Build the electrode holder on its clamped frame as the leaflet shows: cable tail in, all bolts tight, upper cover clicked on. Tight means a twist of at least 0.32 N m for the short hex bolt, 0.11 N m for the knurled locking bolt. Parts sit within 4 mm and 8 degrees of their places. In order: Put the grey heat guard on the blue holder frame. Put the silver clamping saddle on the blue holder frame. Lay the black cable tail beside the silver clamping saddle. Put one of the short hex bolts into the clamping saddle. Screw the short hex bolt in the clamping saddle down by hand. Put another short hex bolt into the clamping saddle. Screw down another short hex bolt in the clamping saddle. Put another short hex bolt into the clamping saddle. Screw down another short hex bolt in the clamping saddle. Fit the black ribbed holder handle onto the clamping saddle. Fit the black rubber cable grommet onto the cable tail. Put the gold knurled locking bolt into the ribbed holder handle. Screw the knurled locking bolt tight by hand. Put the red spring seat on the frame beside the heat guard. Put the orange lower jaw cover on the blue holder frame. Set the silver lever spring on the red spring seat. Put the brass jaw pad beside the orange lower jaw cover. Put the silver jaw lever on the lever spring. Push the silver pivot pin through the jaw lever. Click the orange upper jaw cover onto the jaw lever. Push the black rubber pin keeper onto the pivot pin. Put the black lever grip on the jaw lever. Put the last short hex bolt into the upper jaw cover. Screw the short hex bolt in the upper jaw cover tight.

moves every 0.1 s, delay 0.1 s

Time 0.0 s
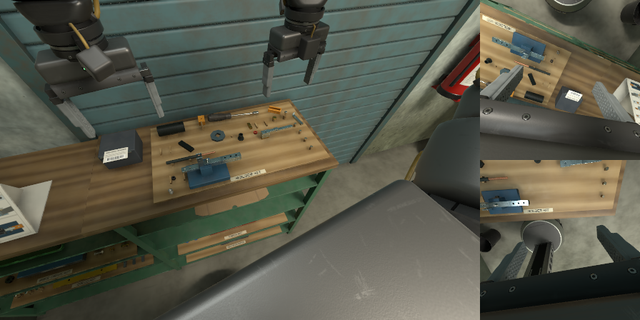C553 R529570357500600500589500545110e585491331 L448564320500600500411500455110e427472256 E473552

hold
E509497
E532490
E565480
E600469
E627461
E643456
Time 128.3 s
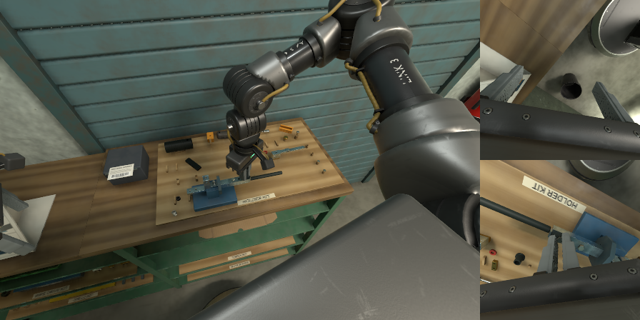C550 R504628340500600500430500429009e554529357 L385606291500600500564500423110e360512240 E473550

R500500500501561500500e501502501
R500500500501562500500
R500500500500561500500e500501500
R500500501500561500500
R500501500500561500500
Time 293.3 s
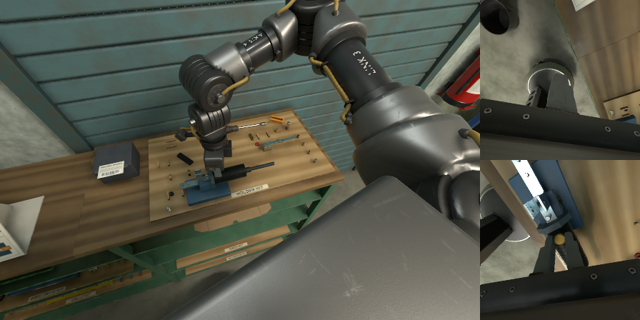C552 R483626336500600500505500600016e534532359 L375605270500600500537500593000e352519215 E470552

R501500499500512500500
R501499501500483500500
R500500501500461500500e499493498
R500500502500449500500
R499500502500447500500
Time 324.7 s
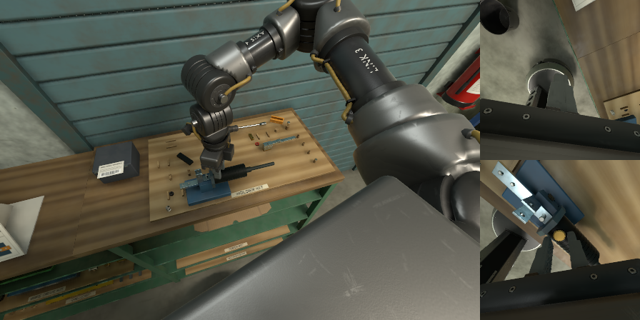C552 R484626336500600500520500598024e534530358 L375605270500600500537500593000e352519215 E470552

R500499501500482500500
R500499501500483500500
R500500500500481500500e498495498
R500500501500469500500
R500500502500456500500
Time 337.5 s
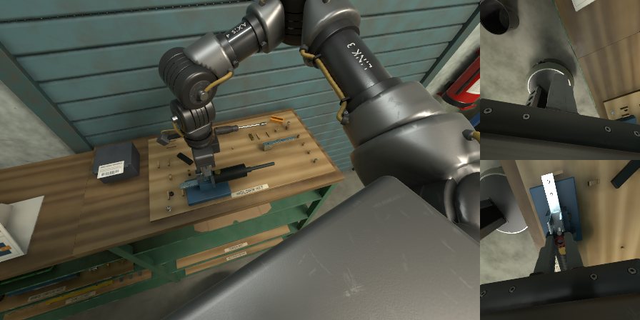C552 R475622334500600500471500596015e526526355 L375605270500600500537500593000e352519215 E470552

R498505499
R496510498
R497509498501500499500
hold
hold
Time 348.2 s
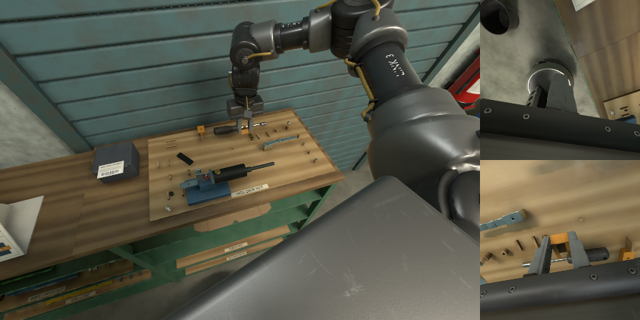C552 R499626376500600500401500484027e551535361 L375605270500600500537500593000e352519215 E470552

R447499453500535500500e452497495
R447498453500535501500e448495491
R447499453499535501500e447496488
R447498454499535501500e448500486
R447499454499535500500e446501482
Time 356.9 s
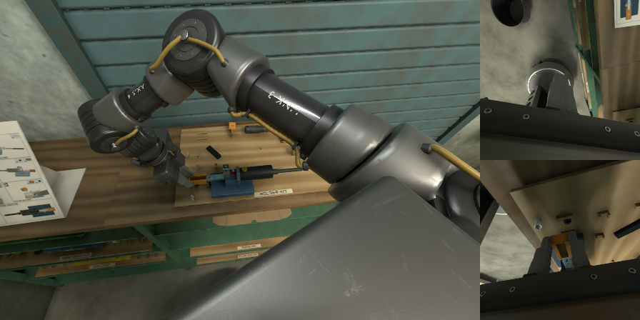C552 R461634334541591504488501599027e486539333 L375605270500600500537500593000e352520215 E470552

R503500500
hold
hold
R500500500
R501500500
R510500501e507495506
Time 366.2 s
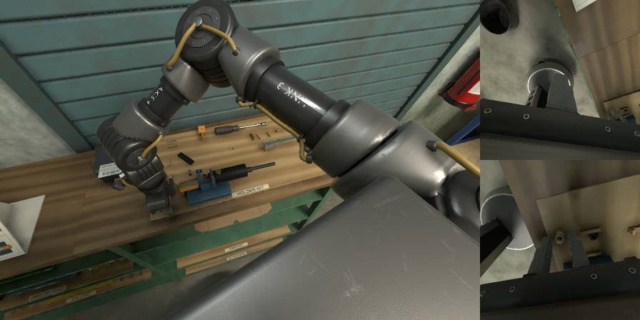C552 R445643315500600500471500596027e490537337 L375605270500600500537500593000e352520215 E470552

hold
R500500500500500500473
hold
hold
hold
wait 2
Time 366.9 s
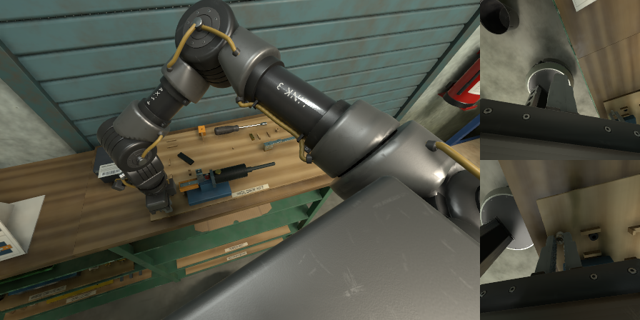C552 R445644315500600500471500596013e490537337 L375605270500600500537500593000e352520215 E470552

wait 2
R500489500e500489497
R500478500
R501463500
R505456502
R516452510
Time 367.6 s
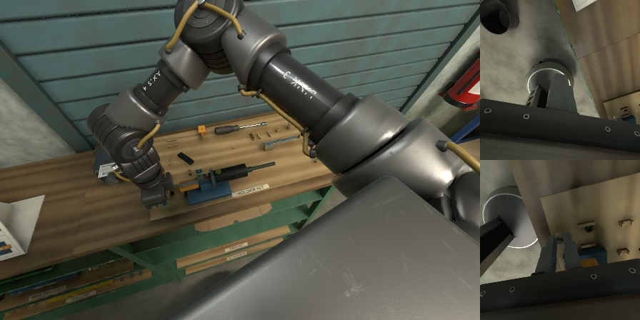C552 R445631316499600500471500596013e493526337 L375604270500600500537500593000e352520215 E470552

R531456519e537462513
R542459527e548463518
R548464530e554468518
R550466531e558472517
R549471529e556477514
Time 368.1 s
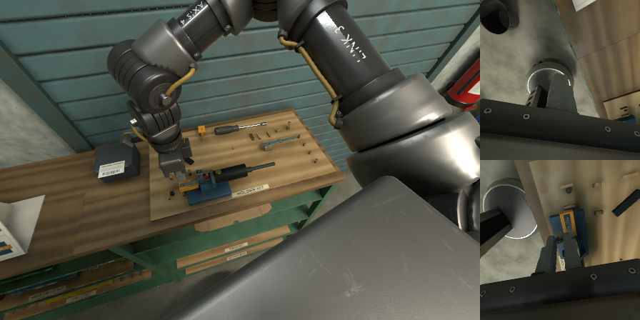C552 R462613326499600500471500596013e511512343 L375604270500600500537500593000e352519215 E470552

R537493522e539493513
R524518514e518511513
R511529507
R503524503
R500514500
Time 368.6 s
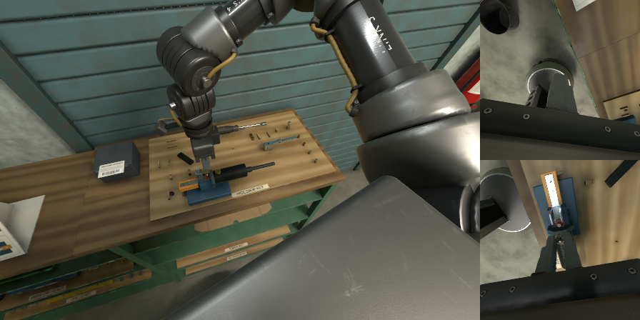C552 R476615334500600499471500596013e527511349 L375604270500600500537500593000e352520215 E470552

hold
hold
R500500500
hold
R499502500
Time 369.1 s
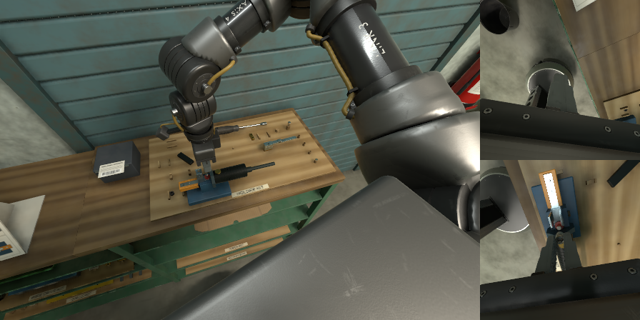C552 R476617334500600500471500596013e526514350 L375604270500600500537500593000e352520216 E470552

R499506499500501500500
R499509499
R498510499
R498507500
hold
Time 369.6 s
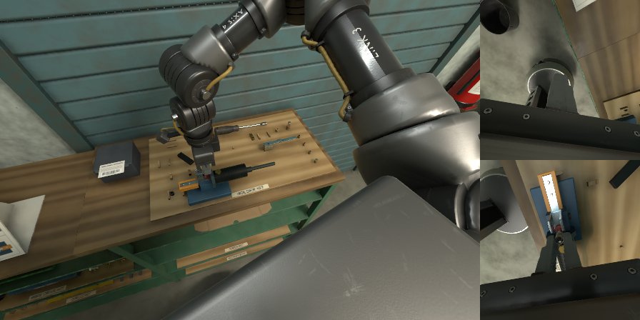C552 R475621334500600500472500596013e524516351 L375605270500600500537500593000e352520215 E470552

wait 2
R501500500
R501501500
R500503500
R500504500
R500505500
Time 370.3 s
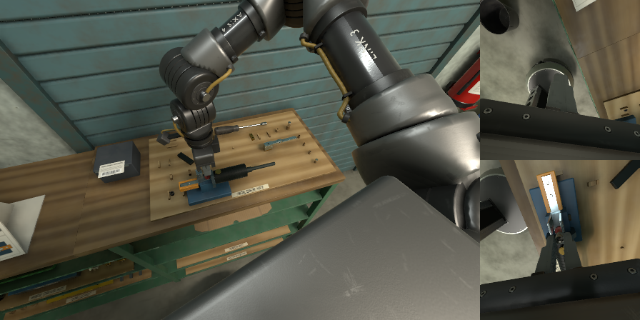C552 R475622334500600500472500596013e524517351 L375605270500600500537500593000e352520215 E470552

R500506500
R500506500
R500506500
R500504500
R500502500
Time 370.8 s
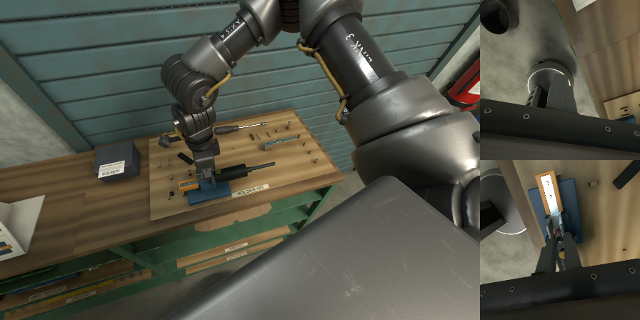C552 R475624334500600500472500596013e523519352 L375605270500600500537500593000e352520215 E470552

R500500500
hold
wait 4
R500500500500500500510
R501500500500500500507
hold
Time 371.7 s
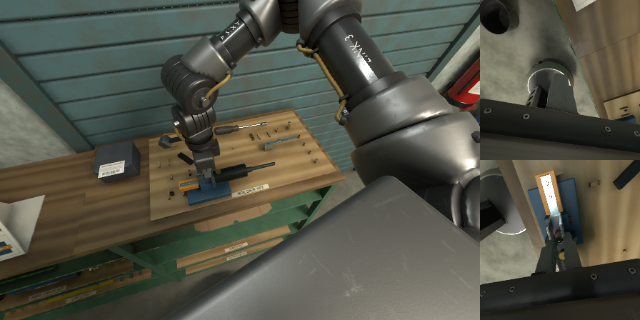C552 R475625334500600500472500596013e523520352 L375605270500600500537500593000e352520215 E470552

hold
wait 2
R500490500
R502482503500502500500
R509484515500511501500
R519494530500522500500
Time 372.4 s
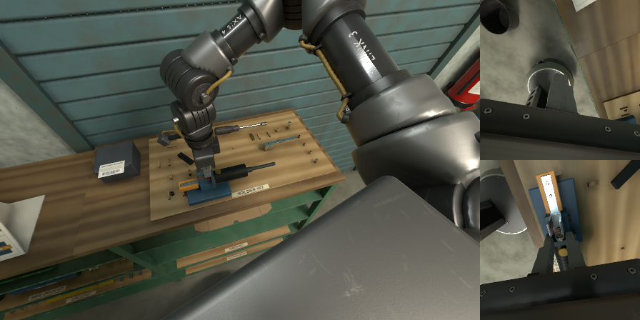C552 R475621334500600500473500596020e525517351 L375605270500600500537500593000e352520215 E470552

R527504543500530500500
R530510549500534500500e535511512
R531513550500536500500e536515512
R531512550500537500500e537524513
R531512550500536500500
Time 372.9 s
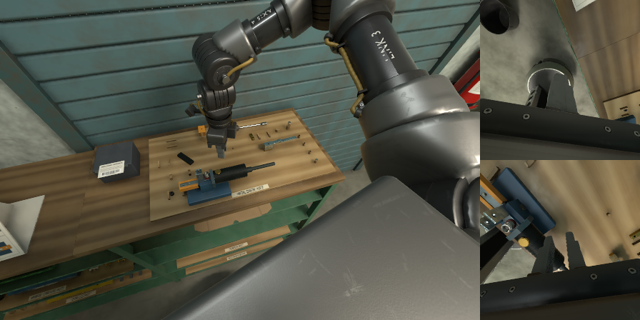C552 R487623354499600500522500598020e541521356 L375604270500600500537500593000e352520215 E470552

R531512551500536500500
R531512550500536499500
R530512549500536499500e521522505
R528511547501534500500e517524505
R527511544501531500500e514518503
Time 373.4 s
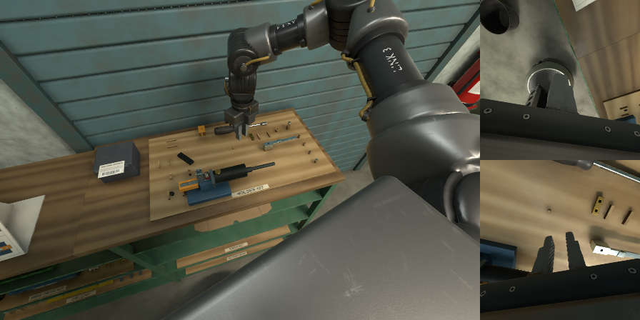C552 R505629381500600499579501561020e557535361 L375604270500600500537500593000e352519215 E470552

R521508534501524500500
R515506524501517500500
R506502511500509500500
hold
R499500500
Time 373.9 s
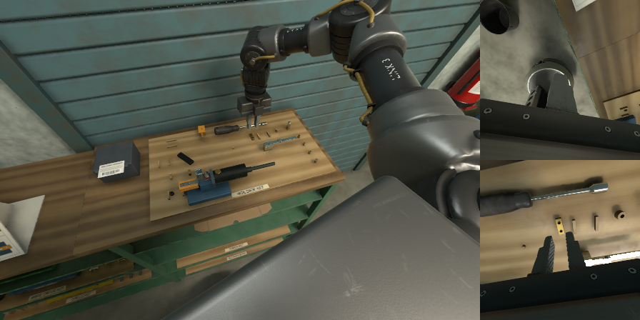C552 R512632394499600499594501533020e559538362 L375604270500600500537500593000e352520215 E470552

R500500500
hold
R500505500501499500500
R500515500
R500525500
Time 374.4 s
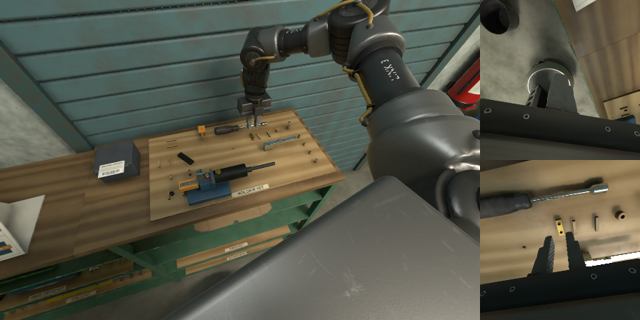C552 R512634394499600500594500534020e559539362 L375604270500600500537500593000e352520215 E470552

R500529500500500499500
R500526500
R500519500
R500511500
hold
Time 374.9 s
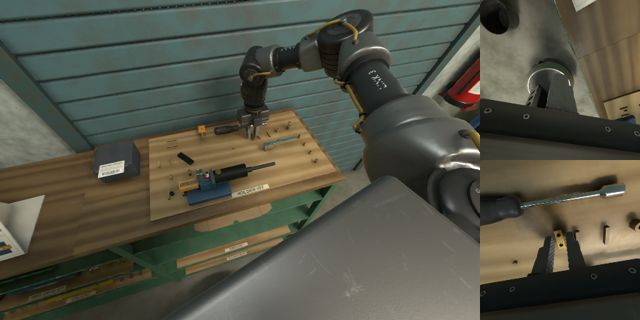C552 R512645394500600500594500534020e557546363 L375604270500600500537500593000e352520215 E470552

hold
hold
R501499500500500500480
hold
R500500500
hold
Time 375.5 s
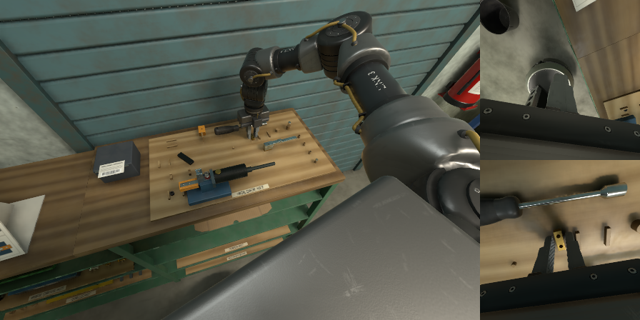C552 R513646394500600500594500534012e557547363 L375604270500600500537500593000e352520215 E470552

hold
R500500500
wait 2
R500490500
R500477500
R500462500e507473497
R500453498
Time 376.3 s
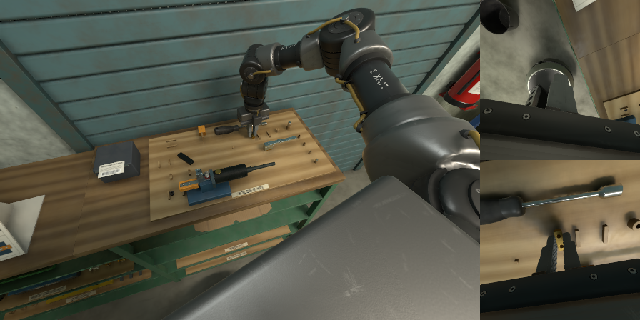C552 R512640394500600500594500534011e558542362 L375604270500600500537500593000e352520215 E470552

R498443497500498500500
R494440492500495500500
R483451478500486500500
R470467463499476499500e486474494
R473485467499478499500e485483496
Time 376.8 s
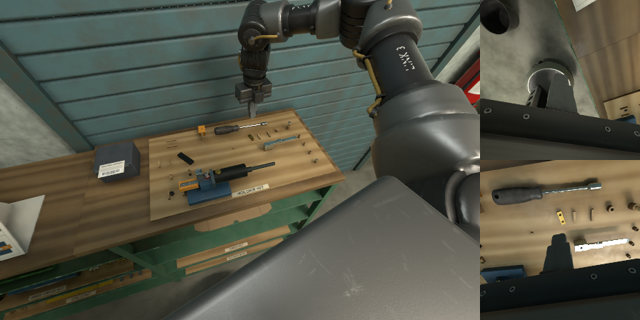C552 R510616391499600501591500541000e560529360 L375604270500600500537500593000e352520215 E470552

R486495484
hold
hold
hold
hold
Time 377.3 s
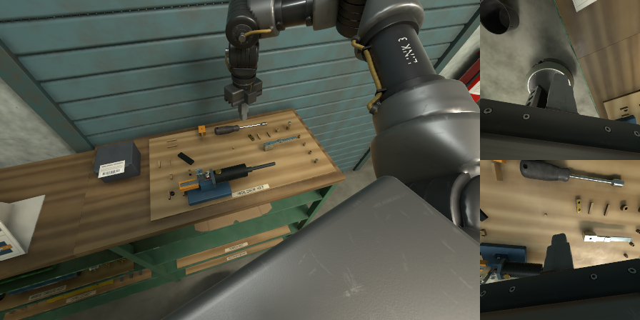C552 R503613382500600500581500558000e556524359 L375604270500600500537500593000e352520215 E470552

hold
R504509504503501502500
R510522511507502505500
R518536518511504508500
R521542521513505509526
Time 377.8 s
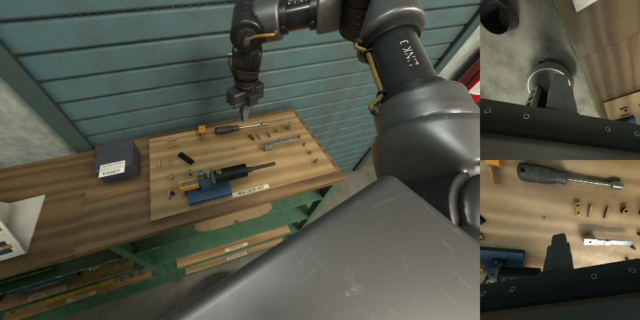C552 R505618385496600506583500556000e564530360 L375605270500600500537500593000e353520216 E470552

R520538518512505508500
R514528513510503506500
R506514507506502504500
hold
hold
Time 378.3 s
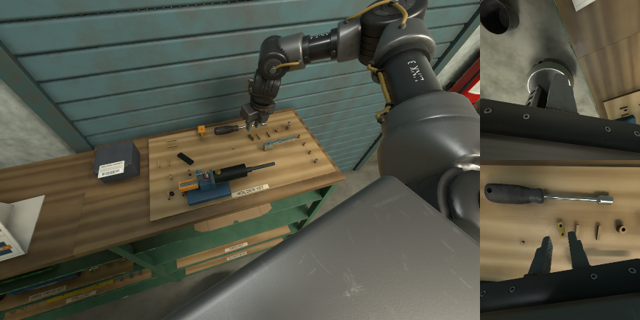C552 R512632392487597522586500551026e574539360 L375604270500600500537500593000e352520215 E470552

hold
R501500500
hold
hold
hold
R499510503e496502501
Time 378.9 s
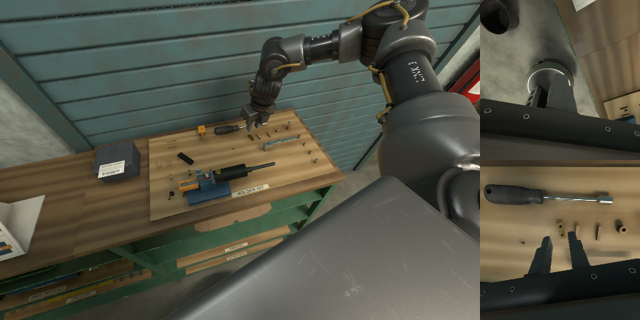C552 R512632392487597522586500551026e574539360 L375605270500600500537500593000e352520215 E470552

R497521506500499500500
R497529507
R496528507
R497522505
R498514503500500500500
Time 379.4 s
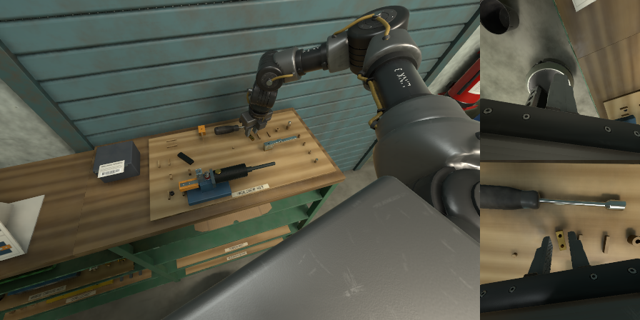C552 R511643395487597522585500552026e571544361 L375604270500600500537500593000e352519215 E470552

R499506501
hold
R500500500
R500500500500500500474
hold
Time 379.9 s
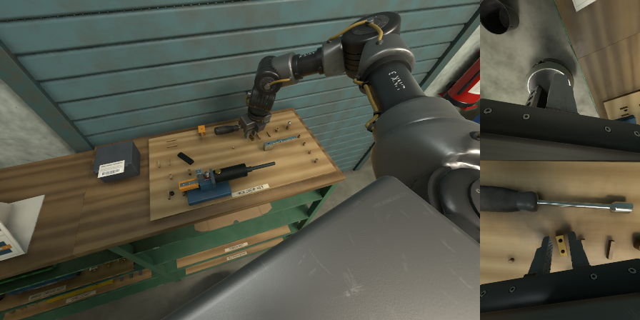C552 R510645395487597522585500552026e569547362 L375604270500600500537500593000e352519215 E470552

hold
hold
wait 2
R500489500
R500477500
R500463500e505477497
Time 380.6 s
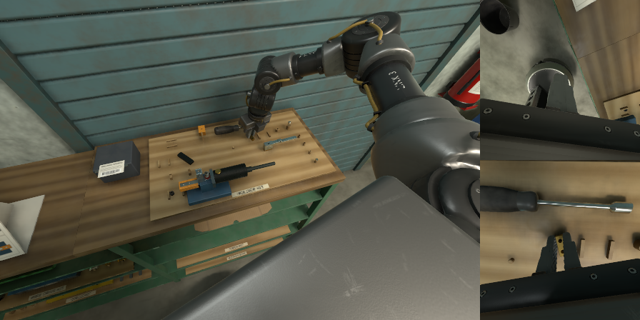C552 R510644395487597522585500552011e569546361 L375604270500600500537500593000e352519215 E470552

R500454499e507469495
R499443498500499500500
R495439493499496499500
R482449478499488499500
R469466462499479498500e486475496
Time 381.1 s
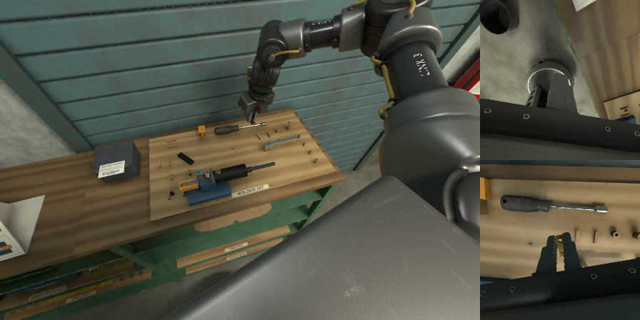C552 R510621394486597522584500554011e573532359 L375605270500600500537500593000e352520215 E470552

R461485451498473498500e477482499
R456494447498470498500
R456500445498469498500
R456501444498469499500
R457501445498469500500e461494499
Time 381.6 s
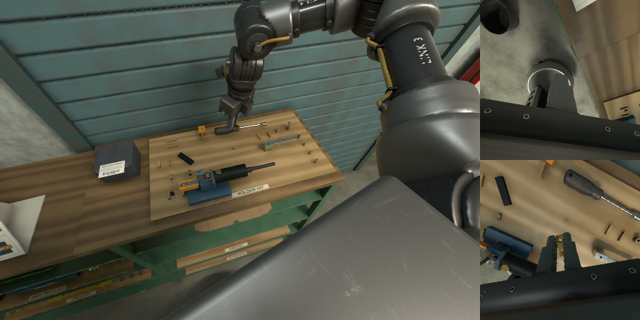C552 R489612369481598511549499587011e558524359 L375605270500600500537500593000e352520215 E470552

R456500445499469501500
R457499445500469501500
R456499445500469502500
R457500445499469503500e456499492
R459504448499471503500
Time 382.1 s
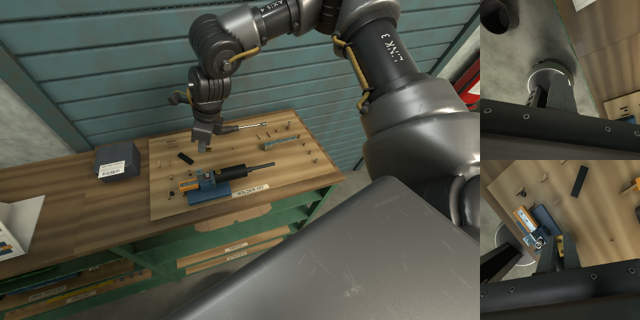C552 R470612345478597501503500600011e541522357 L375605270500600500537500593000e352520216 E470552

R471518462500479502500
R483532478500488501500
R493535491499495501500
R499528498
R501515501
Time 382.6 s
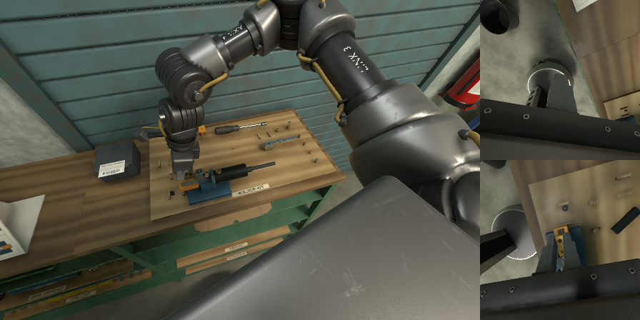C552 R456623328476597492471501596011e525531356 L375604270500600500537500593000e352519215 E470552

hold
hold
hold
hold
R500506500501500500500
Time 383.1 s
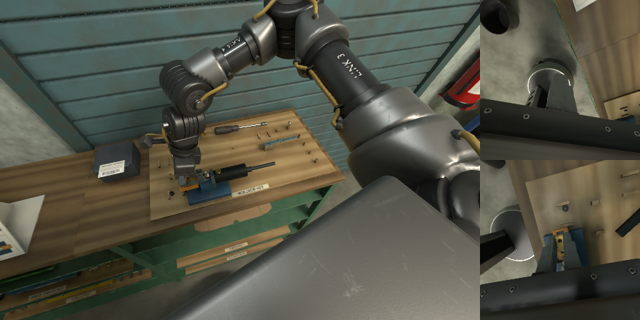C552 R456625328476597492471501596011e525532357 L375604270500600500537500593000e352519216 E470552

R500510500501501500500
R500509500e497503500
hold
hold
hold
